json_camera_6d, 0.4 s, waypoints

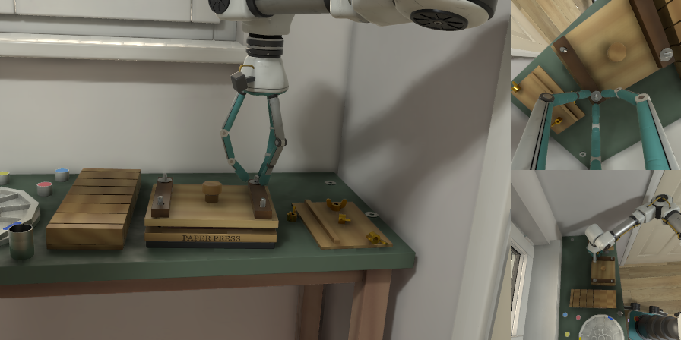R 3 9 980, -6 95 30, -54 -28 79, 25, tips 0 -19 200, 16 9 199, -17 9 199. Base. Camera 380, 5 -95 -30
{"arm": {"position": [0.003, 0.009, 0.980], "rotation": [-0.841, 0.119, -0.528, -0.538, -0.285, 0.793], "gripper": 0.025, "thumb": [0.000, -0.019, 0.200], "index": [0.016, 0.009, 0.199], "middle": [-0.017, 0.009, 0.199]}, "base": [0.000, 0.000, 0.000]}

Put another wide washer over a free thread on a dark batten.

{"arm": {"position": [0.031, -0.017, 1.009], "rotation": [-0.960, 0.076, -0.271, -0.281, -0.323, 0.904], "gripper": 0.020, "thumb": [0.000, -0.013, 0.199], "index": [0.013, 0.007, 0.198], "middle": [-0.012, 0.007, 0.198]}, "base": [0.000, 0.000, 0.000]}
